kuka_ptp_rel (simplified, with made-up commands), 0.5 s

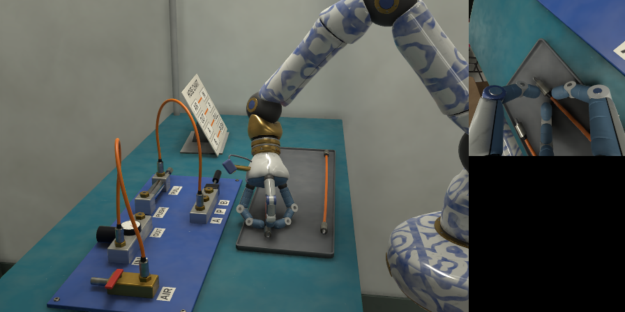R joints 6 32 -7 109 42 63 40, 463 60 12, -11 58 -81, 16 -79 -59, 22, tips 0 -20 133, 16 8 131, -17 9 132. Torso joints 434. Base. Camera 385 995 497, 15 -93 -34, -99 -15 0

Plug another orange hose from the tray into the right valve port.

PTP_REL {A1 0.03, A2 0.38, A3 0.09, A4 0.15, A5 0.20, A6 -0.43, A7 -0.35}
GRIP(10.9)
SET_thumb({thumb_x 0.0, thumb_y 3.4, thumb_z -0.4})
SET_index({index_x -8.6, index_y -5.8, index_z 0.4})
SET_middle({middle_x 7.8, middle_y -4.1, middle_z -0.2})
